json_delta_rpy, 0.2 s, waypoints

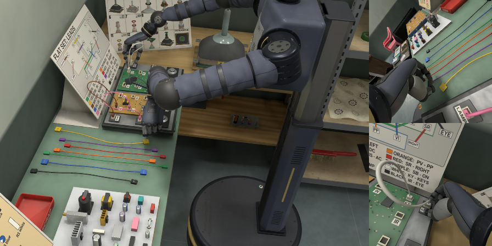R 605 -369 823, 2 39 -92, 100 -1 1, 12, tips 15 28 124, 16 66 125, 7 44 74, -10 40 66, -21 39 59. L 461 110 819, 0 0 -100, -4 -100 0, 0, tips 17 -40 106, 19 -50 108, 7 -45 63, -10 -43 56, -22 -42 51. Base. Camera 308 1279 1899, 1 -76 -65, -99 -8 7

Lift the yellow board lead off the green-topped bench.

{"right": {"position": {"x": -0.1, "y": 0.1, "z": -0.1}, "grip": 0.12, "thumb": {"thumb_x": 0.0, "thumb_y": -0.4, "thumb_z": 0.2}, "index": {"index_x": -0.1, "index_y": -0.2, "index_z": 0.0}, "middle": {"middle_x": 0.0, "middle_y": 0.1, "middle_z": 0.2}, "ring": {"ring_x": 0.0, "ring_y": 0.0, "ring_z": -0.4}, "little": {"little_x": 0.2, "little_y": 0.0, "little_z": 0.7}}, "left": {"position": {"x": 0.1, "y": -0.1, "z": -5.1}, "rotation": {"roll": 0.0, "pitch": 0.0, "yaw": 1.5}, "grip": 0.01, "thumb": {"thumb_x": 1.1, "thumb_y": -6.2, "thumb_z": -3.2}, "index": {"index_x": 1.0, "index_y": 5.8, "index_z": -3.2}, "middle": {"middle_x": 0.0, "middle_y": 0.2, "middle_z": -0.2}, "ring": {"ring_x": -0.2, "ring_y": 0.1, "ring_z": 0.3}, "little": {"little_x": 0.4, "little_y": 0.0, "little_z": -0.2}}}
